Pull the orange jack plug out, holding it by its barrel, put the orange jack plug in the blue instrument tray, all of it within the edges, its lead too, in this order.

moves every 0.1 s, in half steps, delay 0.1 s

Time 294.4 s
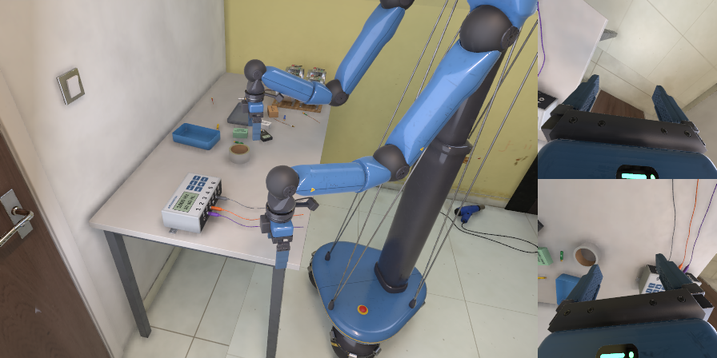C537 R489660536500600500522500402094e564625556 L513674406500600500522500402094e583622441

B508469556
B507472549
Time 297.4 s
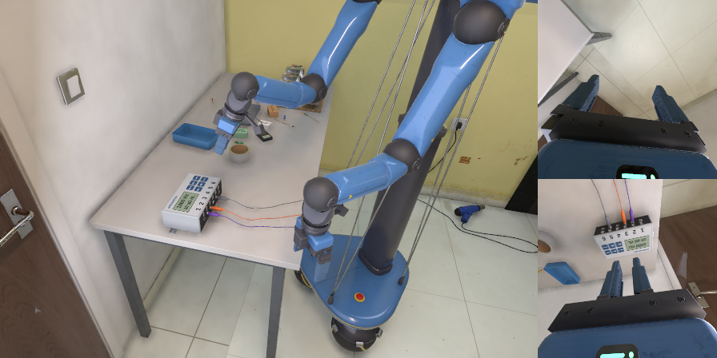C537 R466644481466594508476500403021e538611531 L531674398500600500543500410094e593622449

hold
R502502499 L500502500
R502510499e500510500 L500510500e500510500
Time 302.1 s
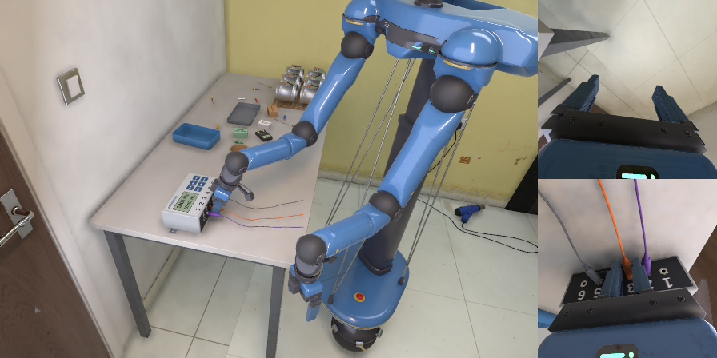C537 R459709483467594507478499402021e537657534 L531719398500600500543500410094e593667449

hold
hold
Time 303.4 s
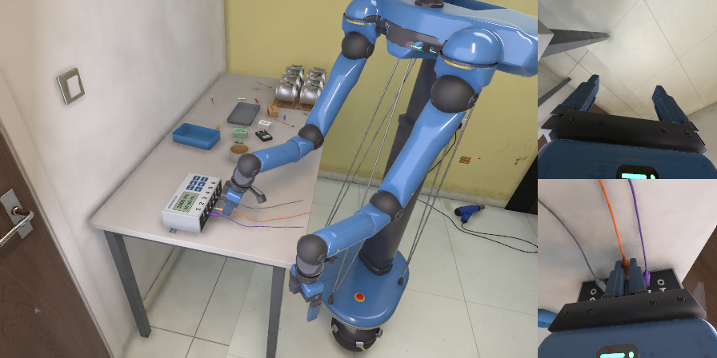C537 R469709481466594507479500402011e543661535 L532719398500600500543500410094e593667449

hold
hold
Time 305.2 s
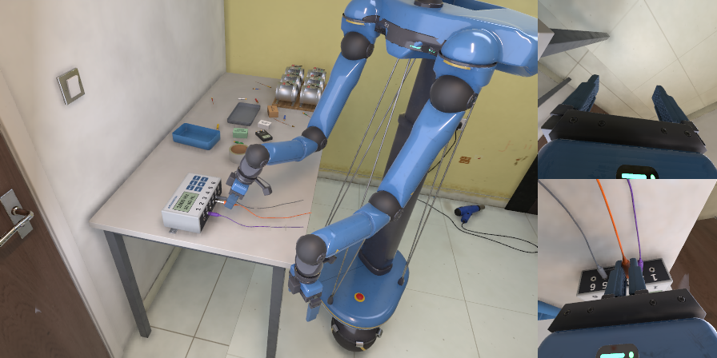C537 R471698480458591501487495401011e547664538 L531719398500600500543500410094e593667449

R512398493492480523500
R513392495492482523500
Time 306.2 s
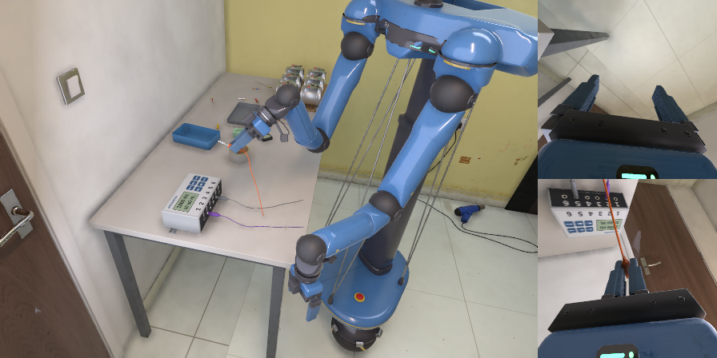C537 R475640483428564473522483404011e549665537 L531719398500600500543500410094e593667449

R475416559497502519500
R467424566498504516500
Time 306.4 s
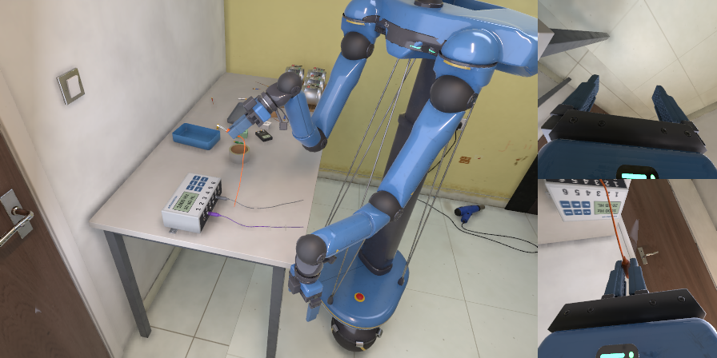C537 R473630488424558471524483404011e546663537 L531719398500600500543500410094e593667449

R463432572500506515500
R458444581500510515500
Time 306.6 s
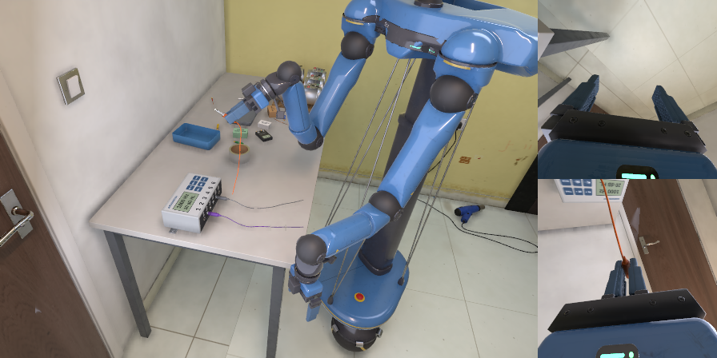C537 R469621495420553471524484404011e542661537 L531719398500600500543500410094e593667449

R454456587501512513500
R450464591503514512500
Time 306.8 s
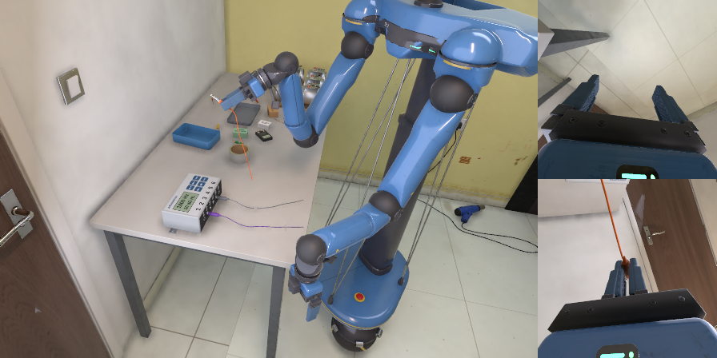C537 R465615504417549474521485403011e538660539 L531719398500600500543500410094e593667449

R447474594503514512500
R447482594502516510500
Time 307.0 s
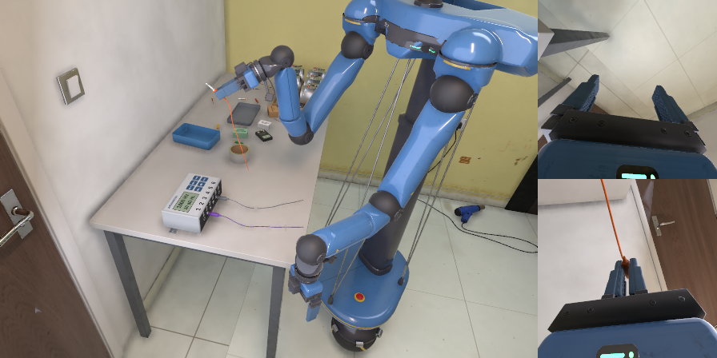C537 R459611514413545479517487402011e534659542 L531719398500600500543500410094e593667449

R447488594503516507500
R446492597503516507500
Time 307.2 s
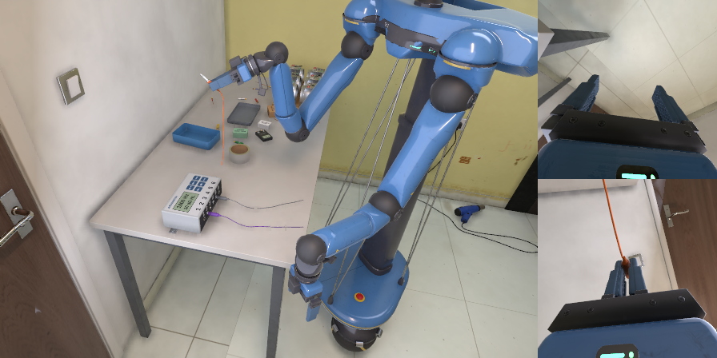C537 R453609524411542484512488401011e530659547 L531719398500600500543500410094e593667449

R444496598505516507500
R443498596504516505500
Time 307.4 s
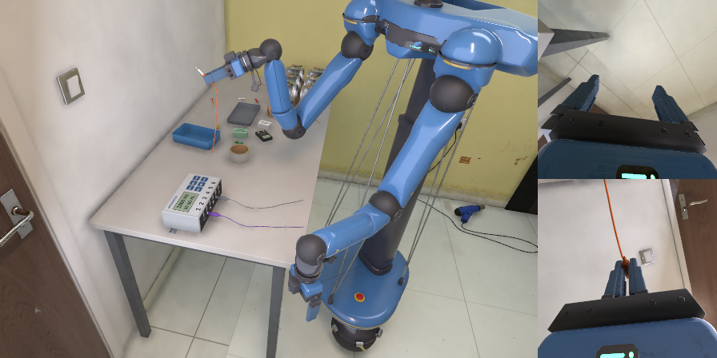C537 R447608535409540490506490401011e528659552 L531719398500600500543500410094e593667449

R445500595503516503500
R446502597504516500500
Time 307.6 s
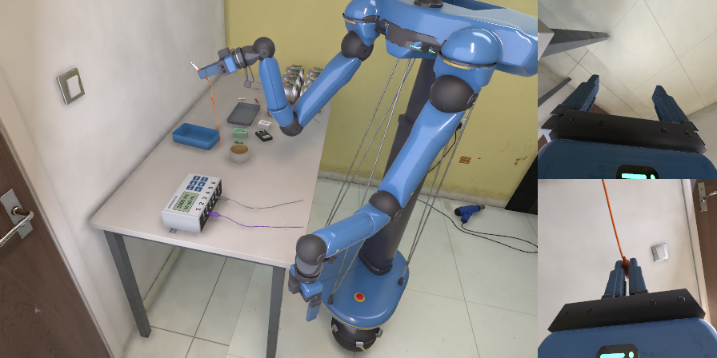C537 R441608546408538496501492400011e526659558 L531719398500600500543500410094e593667449

R446500597504516500500
R448500596504514498500
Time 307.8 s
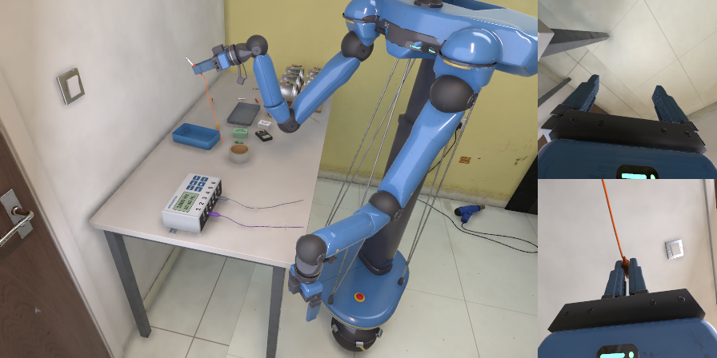C537 R435608557408538502495493400011e523658562 L531719398500600500543500410094e593667449

R448502596504514498500
R447504594503514497500
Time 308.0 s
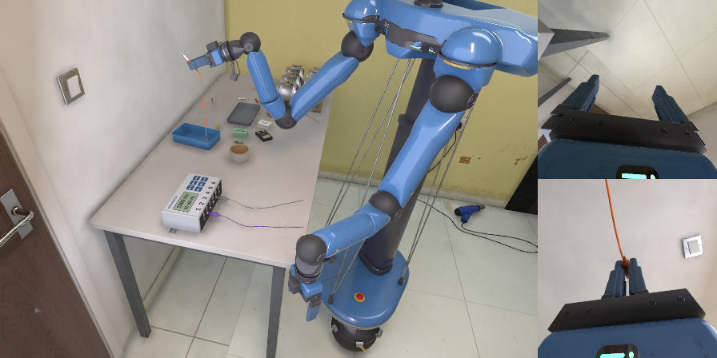C537 R429608568408539508489495401011e520656567 L531719398500600500543500410094e593667449

R447508594502514495500
R447510594502514495500
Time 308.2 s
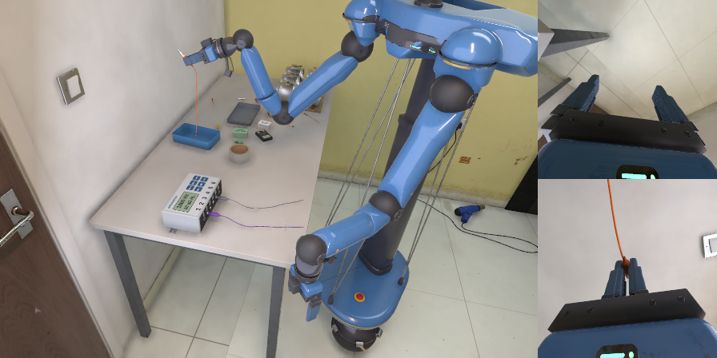C537 R423609578409540513484496401011e518654572 L531719398500600500543500410094e593667449

R448514592502514495500
R450520591501512493500
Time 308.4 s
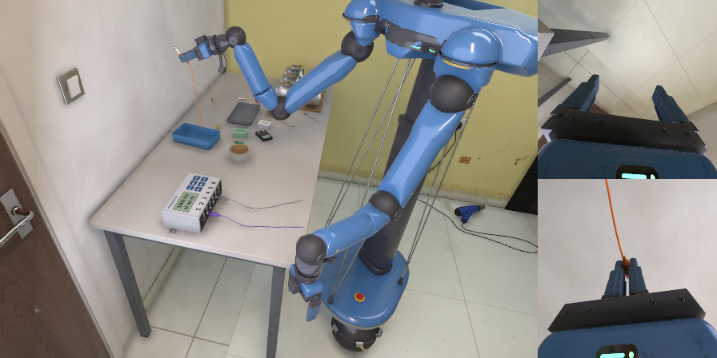C537 R417610589411542518479497402011e515651577 L531719398500600500543500410094e593667449

R453524588501512493500
R457524577499510494500
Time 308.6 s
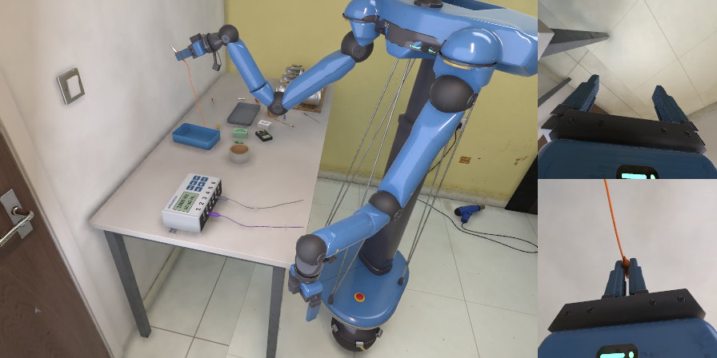C537 R411612599413544523474498403011e512648581 L531719398500600500543500410094e593667449

R462524564499510494500
R470522552500508496500
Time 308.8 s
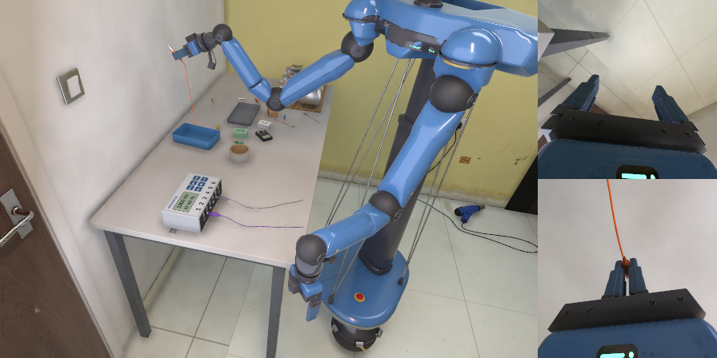C537 R406615608415547526470499405011e511646585 L531719398500600500543500410094e593667449

R478522540500506496500
R484516529
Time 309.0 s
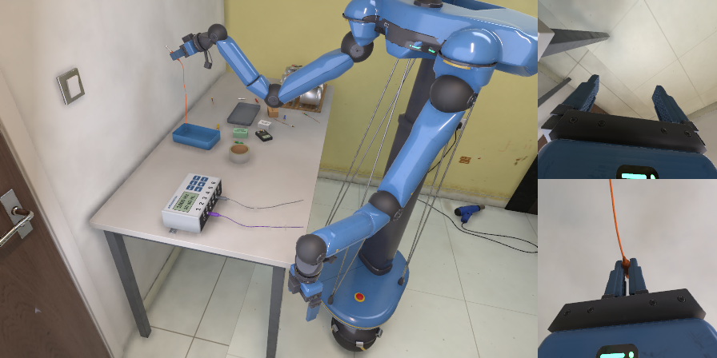C537 R403618614417548529467500406011e509644587 L531719398500600500543500410094e593667449

R491510519499502498500
R496506510
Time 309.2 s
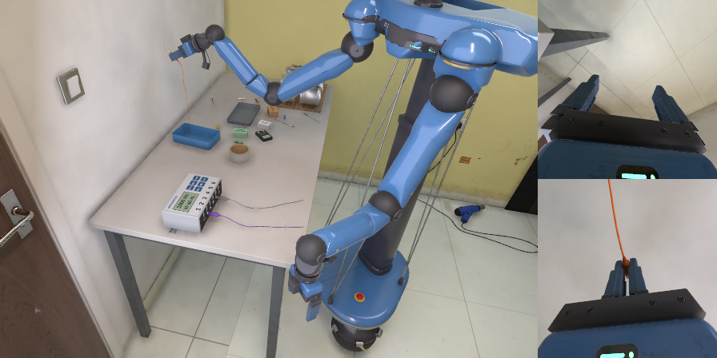C537 R401620618418549530466500406011e509643589 L531719398500600500543500410094e593667449

hold
hold
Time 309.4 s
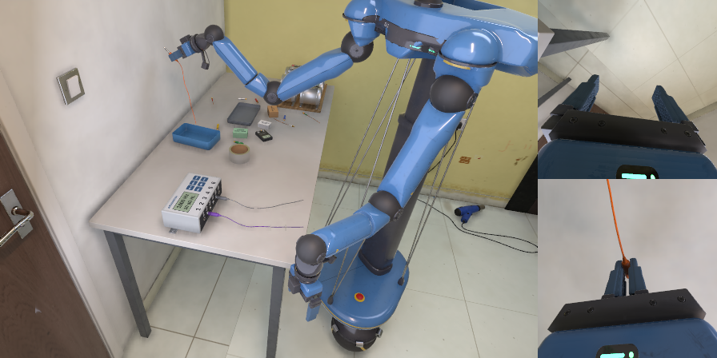C537 R400621619419550530465500406011e509642589 L531719398500600500543500410094e593667449

hold
hold
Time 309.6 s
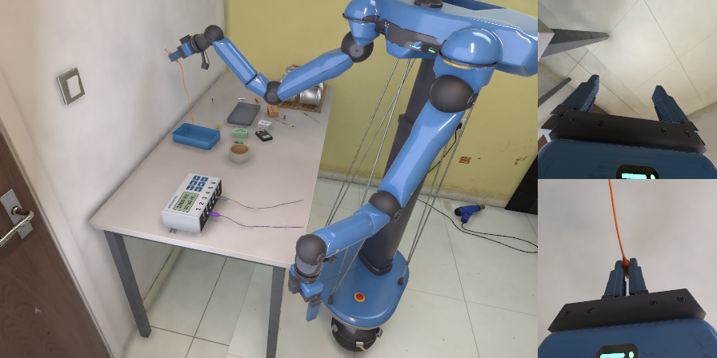C537 R400621619419550530465500406011e509642589 L531719398500600500543500410094e593667449

hold
hold
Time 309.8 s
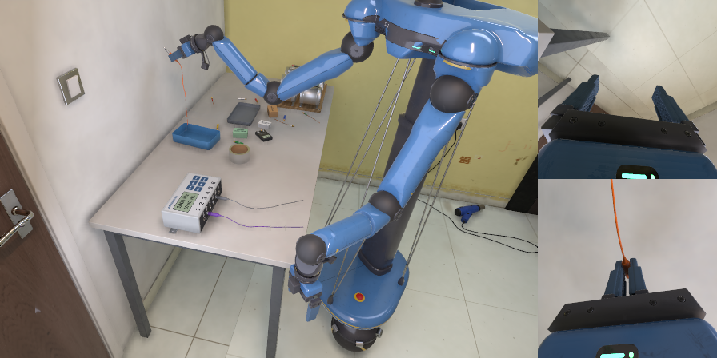C537 R400621619419550530465500406011e509642589 L531719398500600500543500410094e593667449

hold
hold
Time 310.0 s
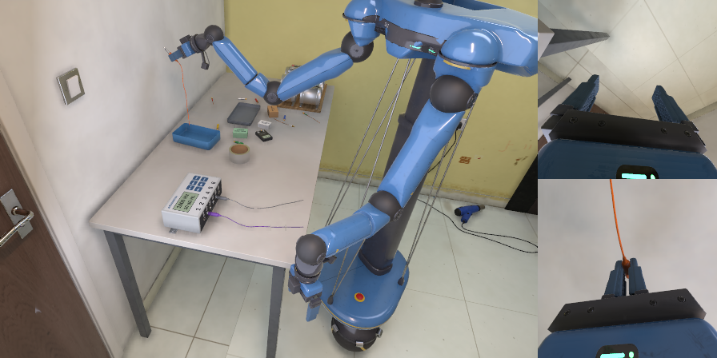C537 R400621619419550530465500406011e509642589 L531719398500600500543500410094e593667449

hold
hold
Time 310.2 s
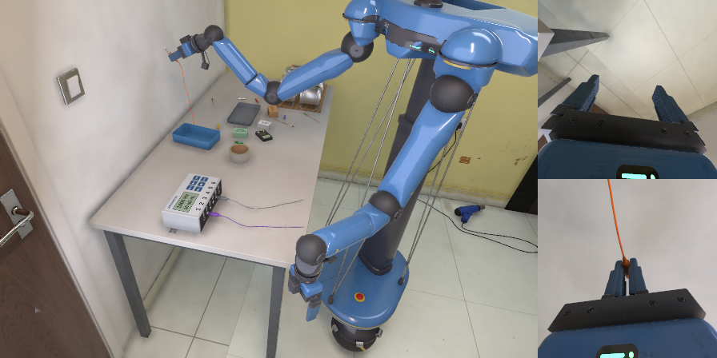C537 R400621619419550530465500406011e509642589 L531719398500600500543500410094e593667449

hold
hold
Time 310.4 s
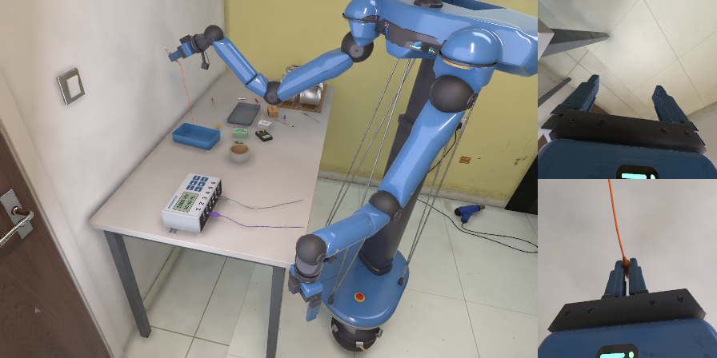C537 R400621619419550530465500406011e509642589 L531719398500600500543500410094e593667449

hold
hold
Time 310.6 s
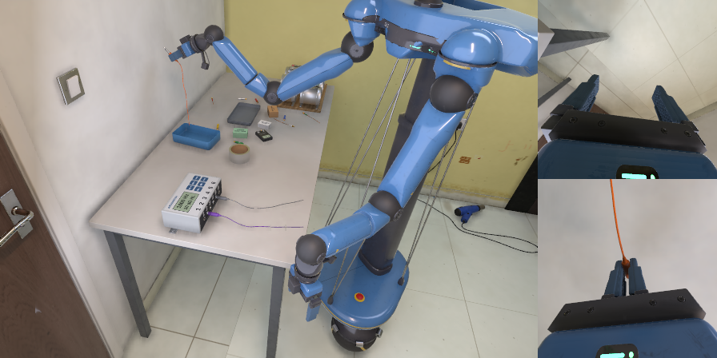C537 R400621619419550530465500406011e509642589 L531719398500600500543500410094e593667449

hold
R494510502
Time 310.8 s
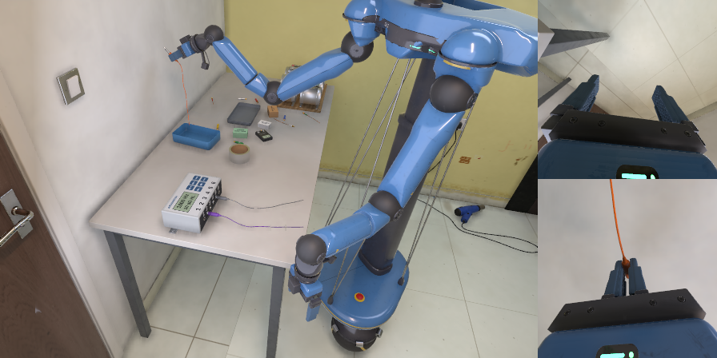C537 R400621619419550530465500406011e509642589 L531719398500600500543500410094e593667449

R490526502499500498500
R492554501498500494500
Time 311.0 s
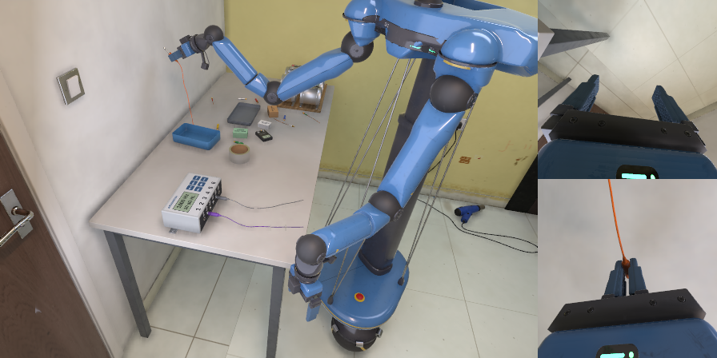C537 R400622619419550530465500406011e509642589 L531719398500600500543500410094e593667449

R495576498499500492500
R502588490498500490500
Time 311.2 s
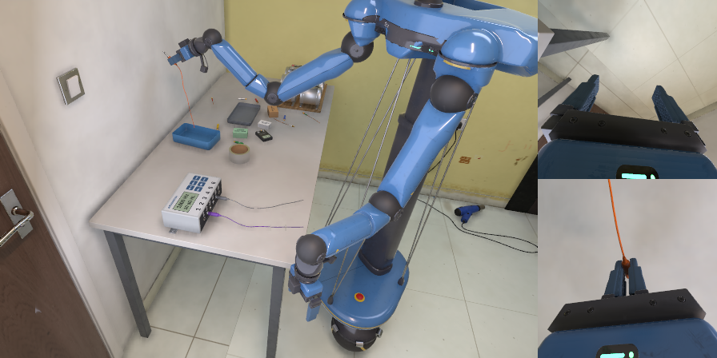C537 R399627619420552530465500406011e509643589 L531719398500600500543500410094e593667449

R513588479495500489500
R523590473494500485500
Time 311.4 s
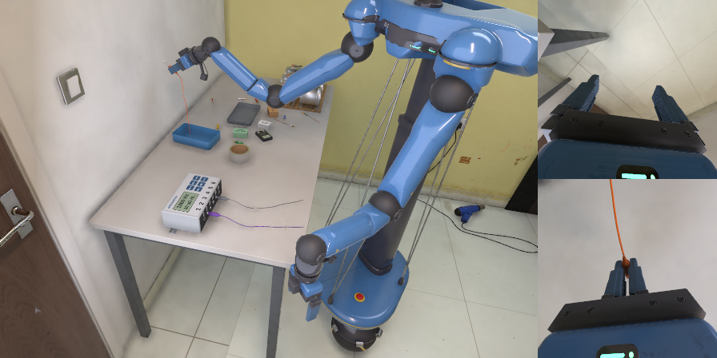C537 R398637619422555529465500406011e511646588 L531719398500600500543500410094e593667449

R530586468495498483500
R534584468495498483500
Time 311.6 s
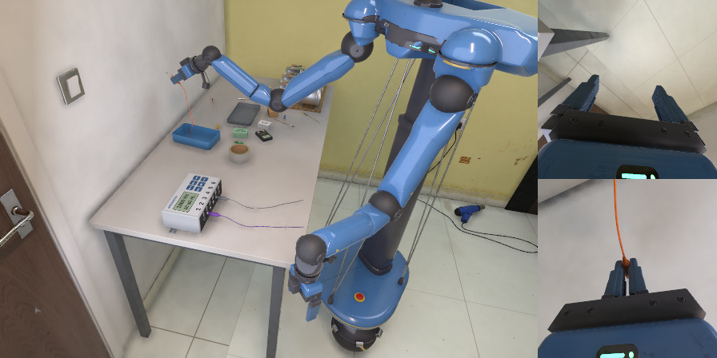C537 R401647616425560528465500406011e514650586 L531719398500600500543500410094e593667449

R540582472493500483500
R545582479493500483500
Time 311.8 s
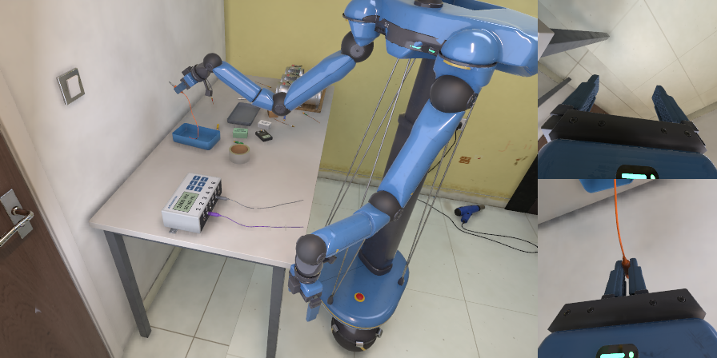C537 R404656612429565526466500406011e517653585 L531719398500600500543500410094e593667449

R548582486494500481500
R550584494494500481500
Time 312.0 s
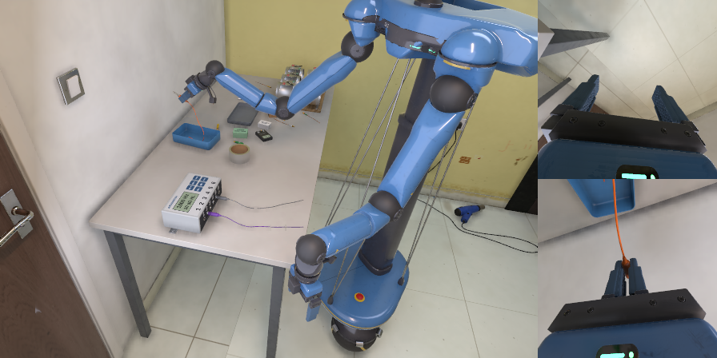C537 R409666609433570524466500406011e521656584 L531719398500600500543500410094e593667449

R548584501492500482500
R541584515491500478500
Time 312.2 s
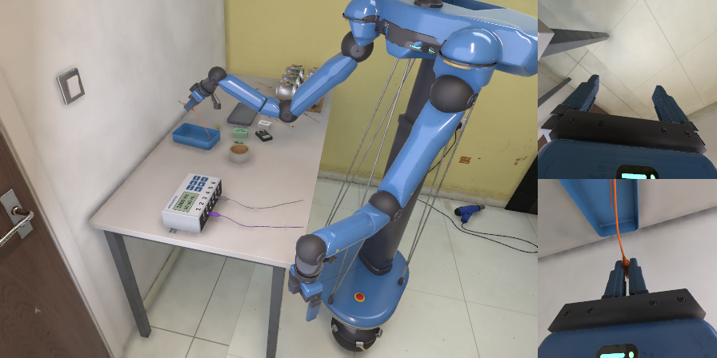C537 R415675609438575523466500406011e525659583 L531719398500600500543500410094e593667449

R530584531492500475500
R517586534492500475500
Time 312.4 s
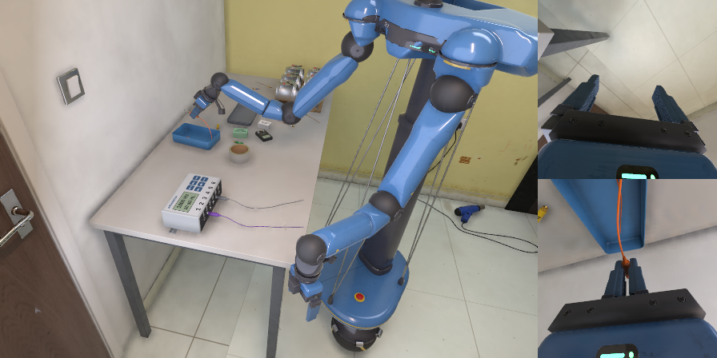C537 R419684610444581520466500406011e527661584 L531719398500600500543500410094e593667449

R503586533492500477500
R487578525493500479500
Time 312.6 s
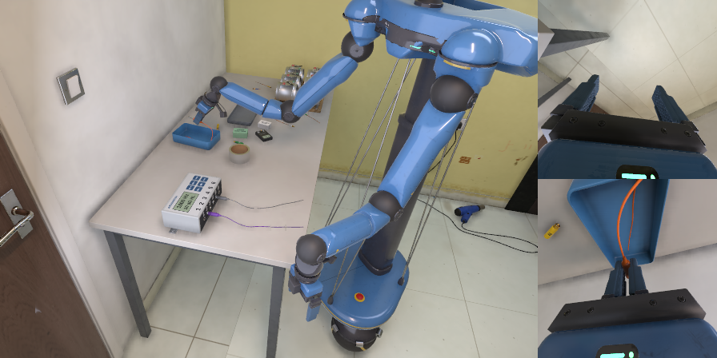C537 R422694614453586517466500406011e526660586 L531719398500600500543500410094e593667449

R478570516493500483500
R479552507495500489500
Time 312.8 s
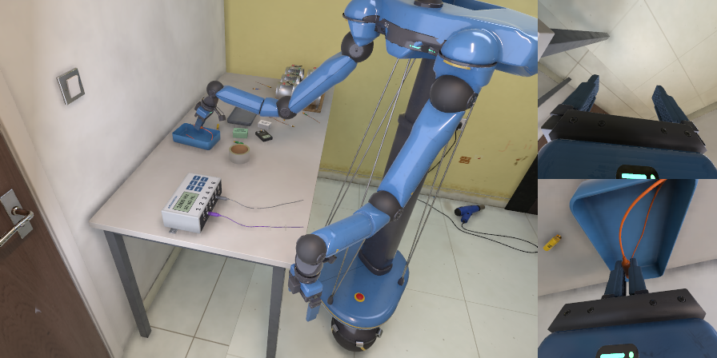C537 R420704617460590515466500406011e521656589 L531719398500600500543500410094e593667449

R482536503498500494500
R487520501498500496500
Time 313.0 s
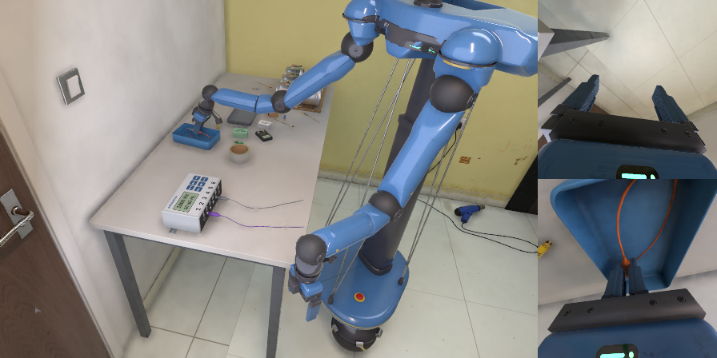C537 R418710618464593513466500406011e516651591 L531719398500600500543500410094e593667449

R494512501
R497504499
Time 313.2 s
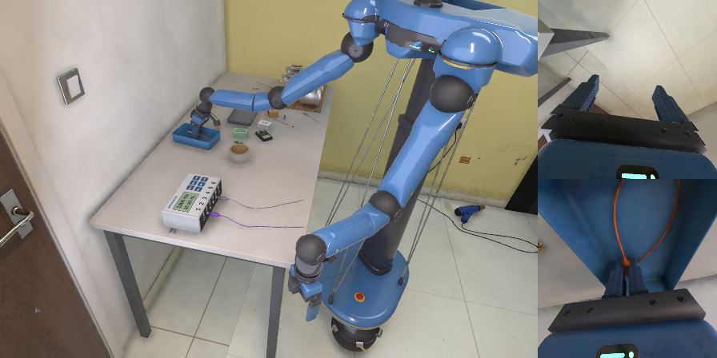C537 R416713618466593512466500406011e513647591 L531719398500600500543500410094e593667449

hold
hold
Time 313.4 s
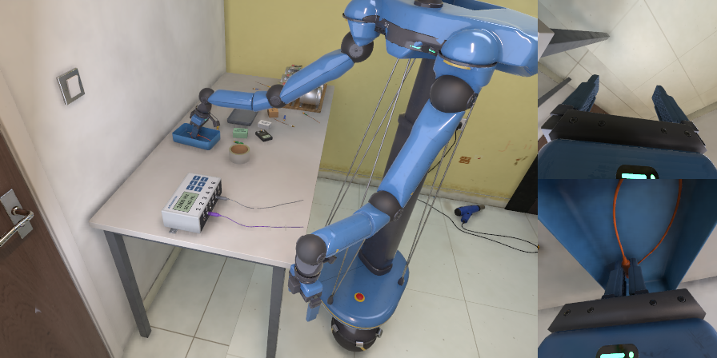C537 R416714618466593512466500406011e513646591 L531719398500600500543500410094e593667449

hold
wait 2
R498500501
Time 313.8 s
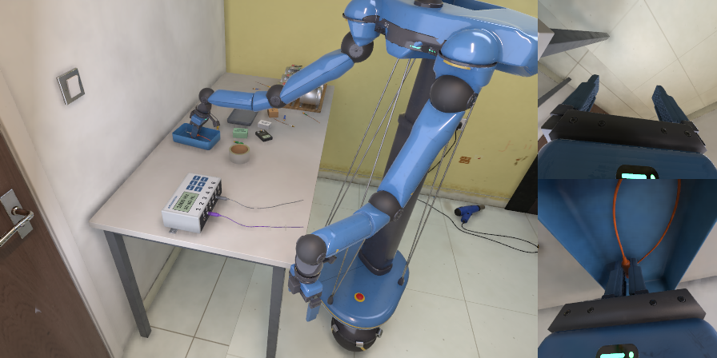C537 R416713618466593512466500406011e513647591 L531719398500600500543500410094e593667449

hold
hold
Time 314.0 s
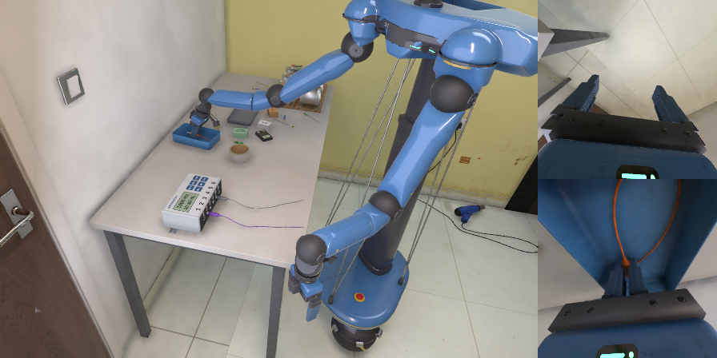C537 R416714618466593512466500406011e512646591 L531719398500600500543500410094e593667449

hold
R500498500500500500511
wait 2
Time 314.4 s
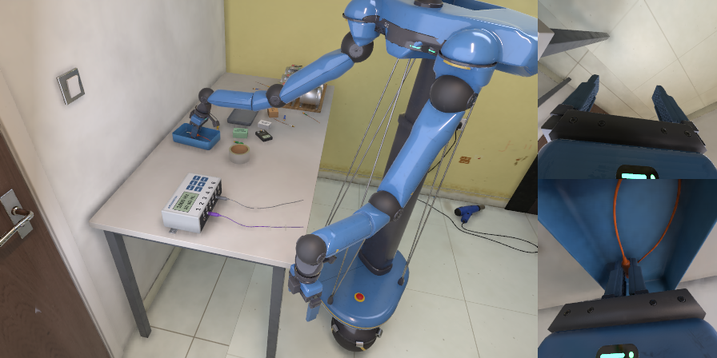C537 R416713618466593512466500406011e512646591 L531719398500600500543500410094e593667449

hold
hold
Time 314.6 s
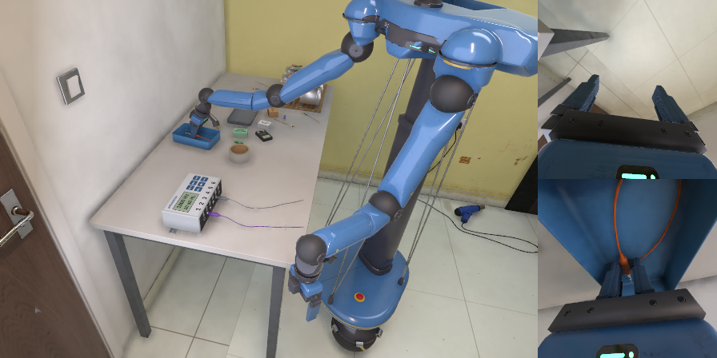C537 R415713618466593512466500406022e512646591 L531719398500600500543500410094e593667449

hold
R500492500
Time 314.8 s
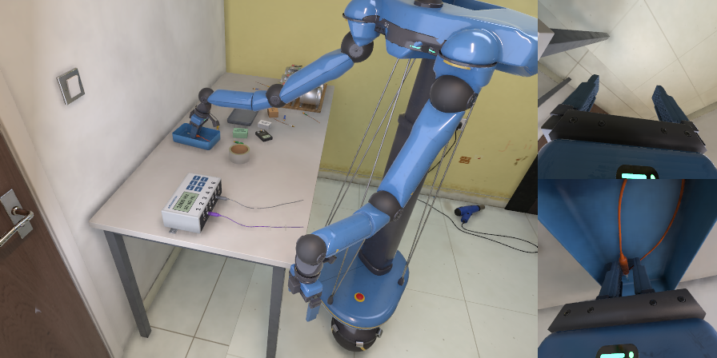C537 R415713618466593512466500406022e512646591 L531719398500600500543500410094e593667449

R502480499
R500458500
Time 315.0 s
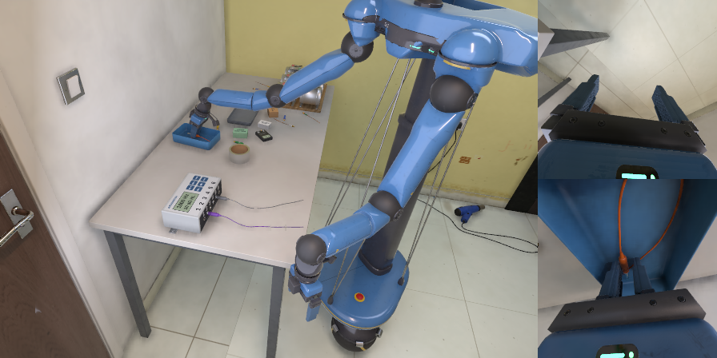C537 R415712618466593512466500406022e512646591 L531719398500600500543500410094e593667449

R500434500
R507418497500500500540
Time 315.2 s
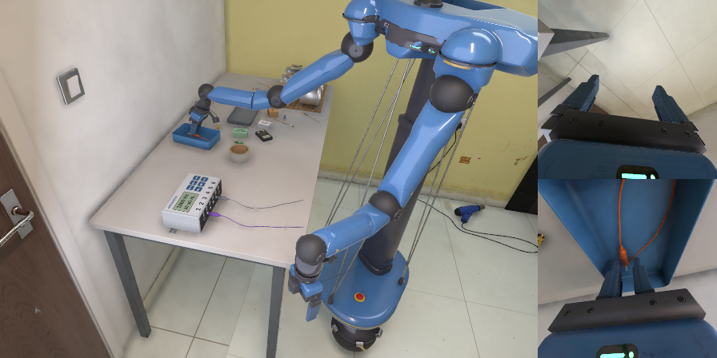C537 R415707618466593512466500406022e513647591 L531719398500600500543500410094e593667449

R521414493499500498540
R538422486499500498540
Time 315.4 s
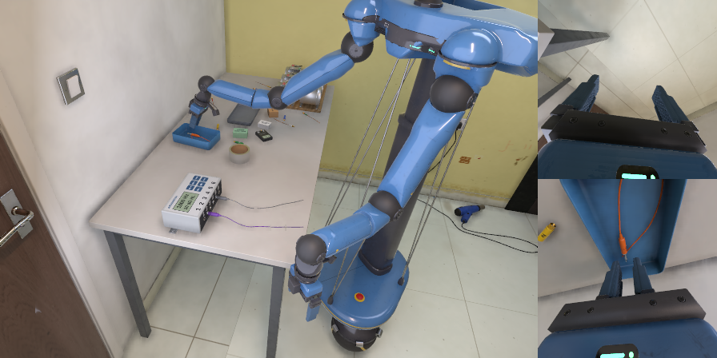C537 R417697617466593512466500406022e514648591 L531719398500600500543500410094e593667449

R557438480500500500540
R573452473502500499540
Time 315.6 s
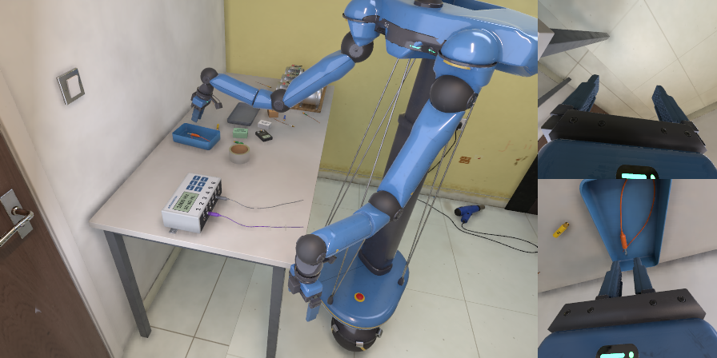C537 R421689616466593512466500406031e516651590 L531719398500600500543500410094e593667449

R580460473501500497540
R580464473499500498540
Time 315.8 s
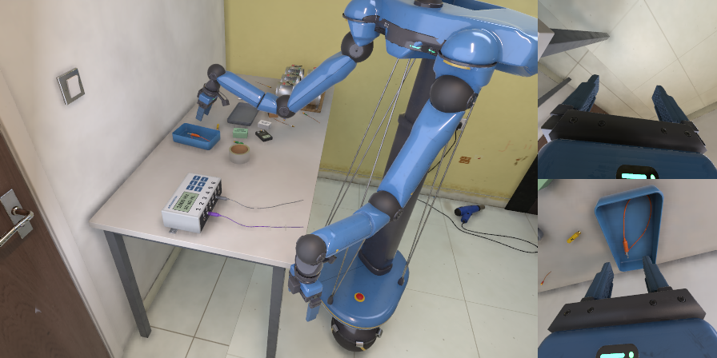C537 R430684612466593513466500406060e522656588 L531719398500600500543500410094e593667449

R578466473499500498527
R564472477
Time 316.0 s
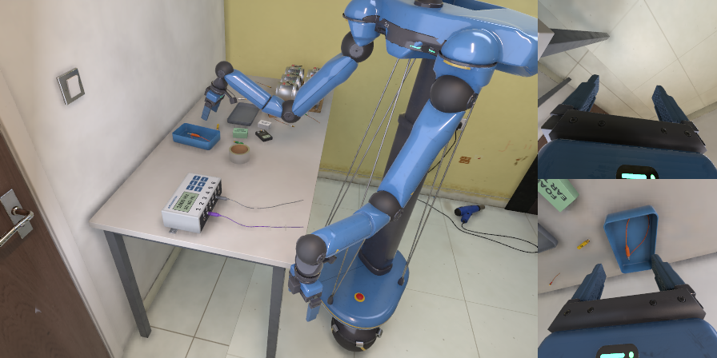C537 R439680609466593512466500406088e527661587 L531719398500600500543500410094e593667449

R544480486
R525490492
